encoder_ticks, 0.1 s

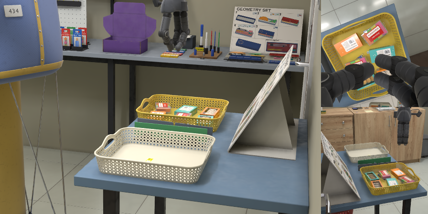R joints 121 -2 -106 96 -70 29 99, 651 238 251, 0 0 -100, 0 100 0, 0, tips 0 -12 173, 15 10 175, -15 10 175. Torso joints 673. Base. Camera 1756 -1225 532, -60 76 -26, 78 62 2
3427,2025,842,3135,1255,2381,3169,0,0,-12,173,15,10,175,-15,10,175,673,0,0,2048

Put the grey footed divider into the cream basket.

3427,2024,842,3135,1255,2381,3169,12,0,-19,177,15,17,178,-15,17,178,673,0,0,2048
